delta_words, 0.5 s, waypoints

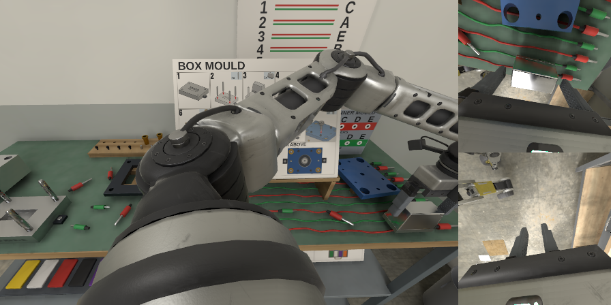R 338 220 -290, 0 100 0, 99 0 15, 27. L 452 372 276, 0 100 0, 100 0 3, 110. Base. Head 80 36. Camera 441, 0 59 81, 100 0 0

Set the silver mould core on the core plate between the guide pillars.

R right 0 L down 43 tipaway 0
